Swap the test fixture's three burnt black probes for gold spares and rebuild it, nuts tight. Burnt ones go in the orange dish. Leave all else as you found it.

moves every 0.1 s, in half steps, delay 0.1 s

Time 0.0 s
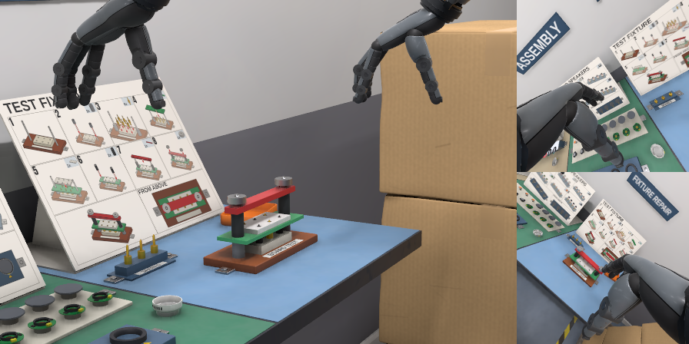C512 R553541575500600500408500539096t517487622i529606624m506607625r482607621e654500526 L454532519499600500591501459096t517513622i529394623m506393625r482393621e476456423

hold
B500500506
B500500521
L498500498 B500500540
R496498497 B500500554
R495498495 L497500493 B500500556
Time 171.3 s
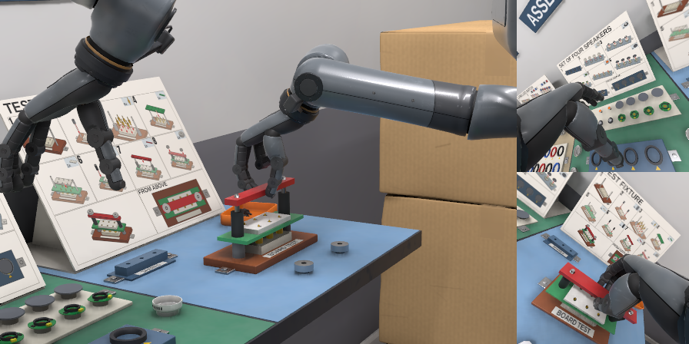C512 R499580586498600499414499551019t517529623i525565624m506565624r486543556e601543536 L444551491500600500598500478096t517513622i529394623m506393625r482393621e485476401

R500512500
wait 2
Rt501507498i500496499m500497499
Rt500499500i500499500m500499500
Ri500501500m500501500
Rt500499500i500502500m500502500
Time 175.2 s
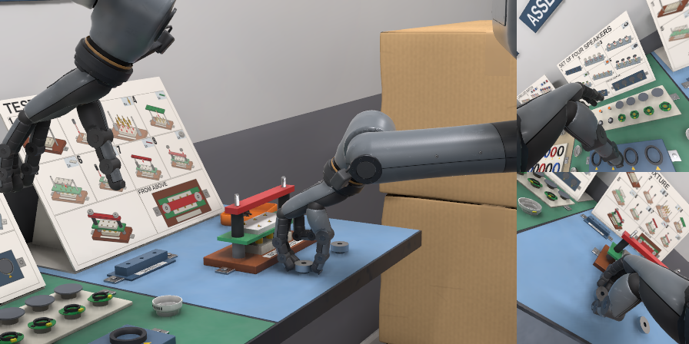C512 R515602560500600499415500552026t517524623i525566625m506566625r487540566e618541516 L444551491500600500598500478096t517513622i529394623m506393625r482393621e485476401

Rt500504500i499495500m500495500
Rt500502500i500499500m500499500
Rt500507499i500497499m500498499r500500498
Rt501512497i500495498m500496498r500500497
Rt501513497i500494498
R500498500t501514497i499492498m500493498r500500497
R500486500m500493497r500500497
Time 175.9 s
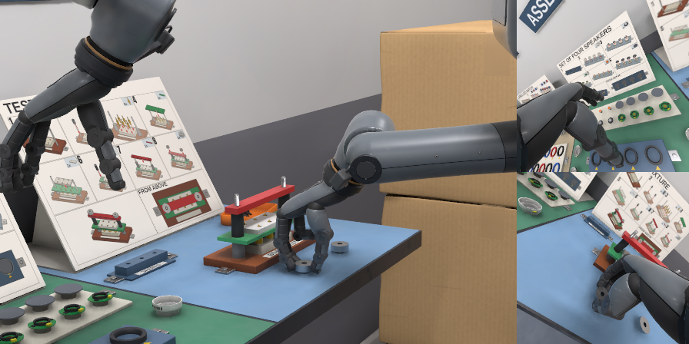C512 R515602560500600499415500552022t517526623i525565625m506564625r487540564e618541516 L444551491500600500598500478096t517513622i529394623m506393625r482393621e485476401

R500470500
R498446502r500500497
R496426501
R491412505
R483408507m500494498r500501498
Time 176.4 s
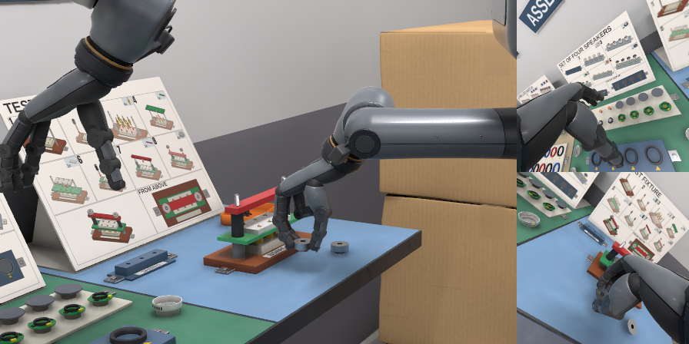C512 R514589560500600499415500552021t517526624i525564625m506564624r487540560e619541519 L444551491500600500598500478096t517513622i529394623m506393625r482393621e485476401

R468414513
R452426521
R435452526500500500500t502514497r500501498
R426476533
R428492531
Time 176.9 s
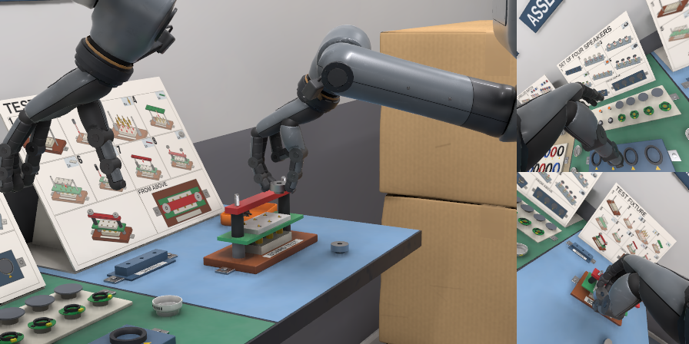C512 R502570565500600499415500552021t517526624i525564625m506564624r487542557e604544530 L444551491500600500598500478096t517513622i529394623m506393625r482393621e485476401

R439500527
R459504518
R478504509
R491502503
R500502500502500500500
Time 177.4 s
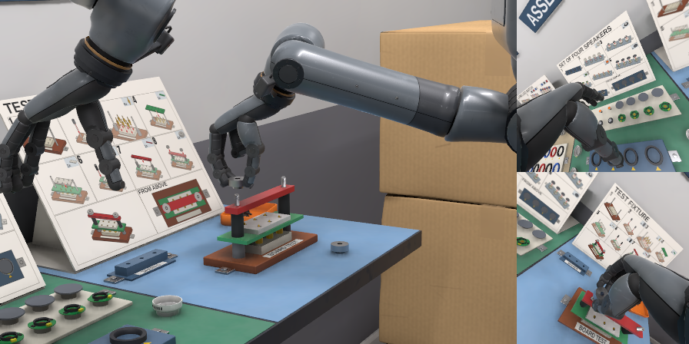C512 R489571571500600499415500552021t517526624i525564625m506564624r487542556e593545534 L444551491500600500598500478096t517513622i529394623m506393625r482393621e485476401

hold
hold
R500500500
R500504500
R500508500
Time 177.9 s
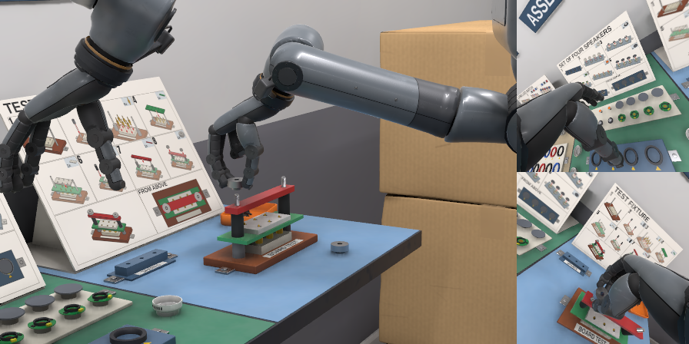C512 R490572571500600500415500552021t517526624i525564625m506564624r487542556e594545534 L444551491500600500598500478096t517513622i529394623m506393625r482393621e485476401

R500510500
R500506500
R500504498
R500504498
R500508500
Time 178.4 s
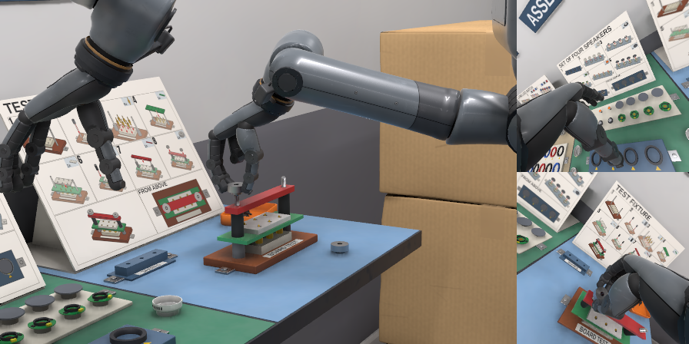C512 R489573571500600500415500552021t517526624i525564625m506564624r487542556e594545534 L444551491500600500598500478096t517513622i529394623m506393625r482393621e485476401

R502510500
R502510500
R500510500
R500510500
hold
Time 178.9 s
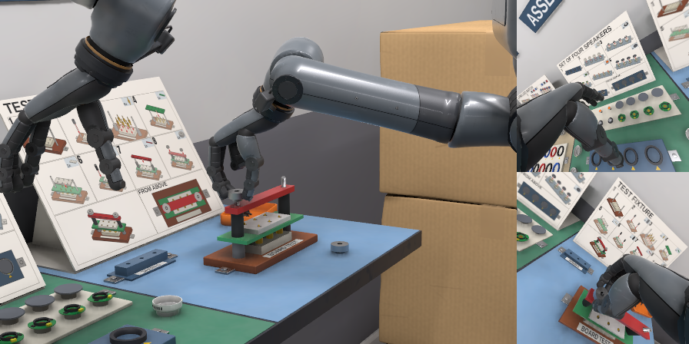C512 R490576571500600500415500552021t517526624i525564625m506564624r487542556e594545533 L444551491500600500598500478096t517513622i529394623m506393625r482393621e485476401

hold
Rt501512497m500495498r500501500
R500500500t500505499i500497499m500498499
R498500502t500499500i500501500m500501500r500499500
R495500503t500499500r500499500
R495500507t500499500i500502500m500502500
R492502509t500499500i500503500m500503500
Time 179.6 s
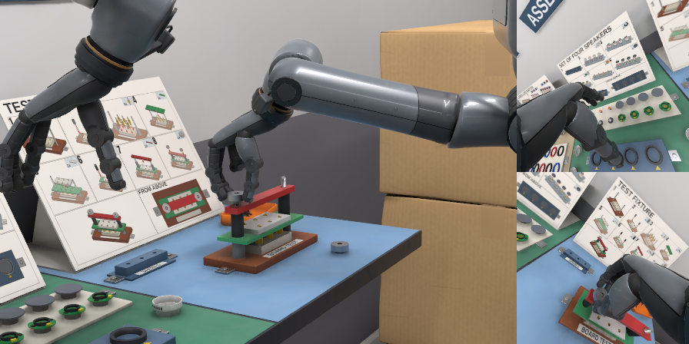C512 R489577571500600500415500552026t517522624i525565625m506565625r487542556e594545533 L444551491500600500598500478096t517513622i529394623m506393625r482393621e485476401

R491502509t500498500i500504500m500504500
R489500506500498502500t500494499i501510500m500510500r500499504
R479500495500492502500r500499507
R466500484500484500500t500498499r500499508
R459500491500482500500
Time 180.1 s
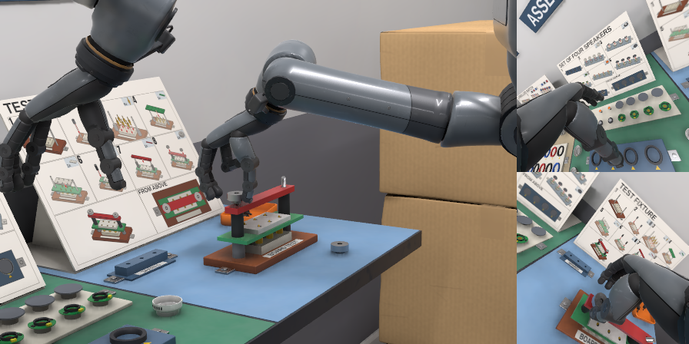C512 R485577571500600500411500547048t516511623i526576625m506575625r487540562e590544535 L444551491500600500598500478096t517513622i529394623m506393625r482393621e485476401

R458498507500482500500t501504500r500500504
R470498523500482502500t500508500
R486500536502482502500t498510500
R508500540502482500500t495510500
R529502535500480500500t493507499
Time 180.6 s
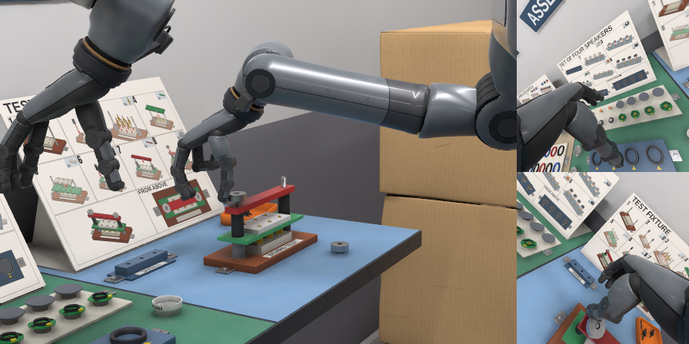C512 R478577575500600500405500531040t521520623i526576625m506576625r487540566e586542543 L443552490500600500598500478096t517513622i529394623m506393625r482393621e485476401

R542502517500480500500t493501500 L503498505
R545502495500480500500t494495500 L504498503
R535502471500480500500t496492501
R517502456500480500500t499491501 L501498496
R496502453500482500500t502492501 L499500496
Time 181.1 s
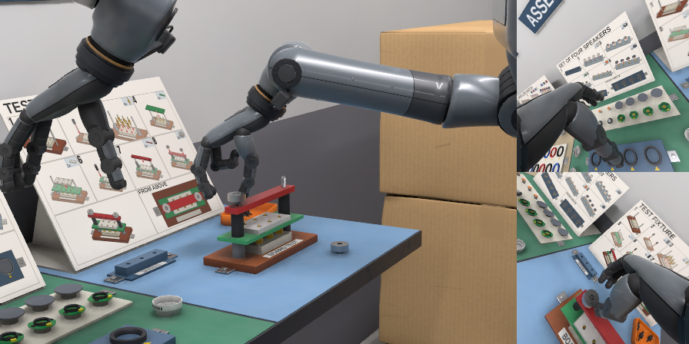C512 R487577573499600500401499514041t511518623i526576625m506576625r487540566e595539545 L444551491500600500598500478096t517513622i529394623m506393625r482393621e484476401

R477500456500482500500t505495501 L499500496
R464500470498482500500t507499501
R458500487498482500500t507504500 L496502497
R462498510500482500500t504508500
R472498526500480500500t501510500
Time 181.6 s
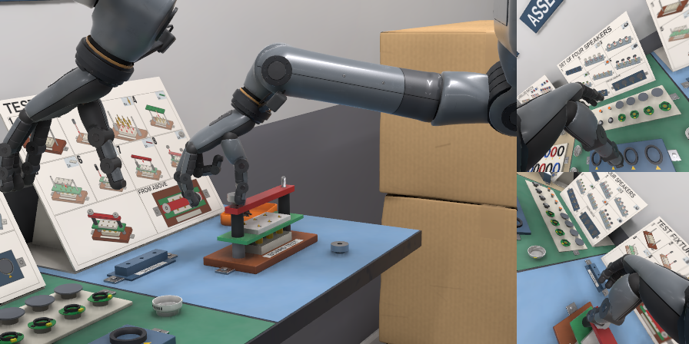C512 R479577567500600500400500497050t522509624i526576625m506576625r487540566e588538549 L444551490500600500598501478096t517513622i529394623m506393625r482393621e485476401

R494498538500480500500t497510500 L501500504
R514500541502482500500t494506499
R532502529502482502500t493501499
R542502513500482500500t494495500 L503498505
R544502491500480500500t496491501
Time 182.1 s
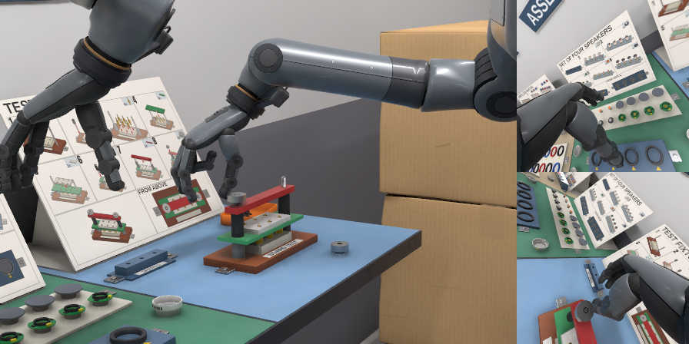C512 R482577574499600500402499479032t515527622i526576625m506576625r487540566e590534555 L443552491500600500598500478096t517513622i529394623m506393625r482393621e485476401

R537504470498480500500t499487502
R522504455498482498500t503488502 L501498496
R500500449500482498500t506493501 L501500494
R478498458500482500500t506498500
R464498474500482500500t504501500 L497502495
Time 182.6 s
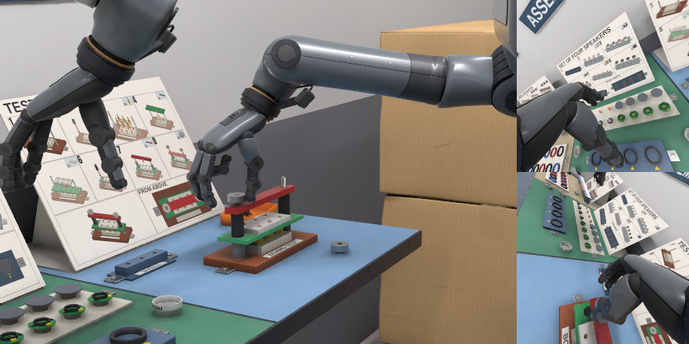C512 R485577565500600500407500463051t516508624i526576625m506576625r487540566e592533555 L444551491499600500598501478096t517513622i529394623m506393625r482393621e484476401

R461500494498482500500t503506500
R464500512500480500500t500509500
R479498529500480502500t496510500
R495500542500482502500t491507500 L499500504
R518502539500482500500t492501500
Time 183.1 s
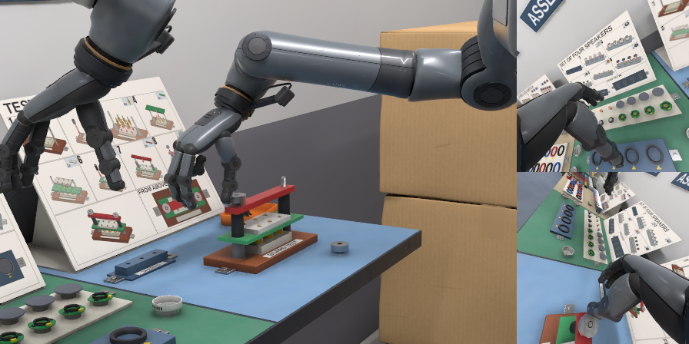C512 R478577567500600499415499447038t521521623i526576625m506576625r487540566e583530559 L443551490500600500598500478096t517513622i529394623m506393625r482393621e485476401

R534502528500480500500t494497500
R547502510500480500500t496493500 L504498503
R548502490500482498500t499490501
R539502470500482498500t503489501
R522502455500482500500t507494501
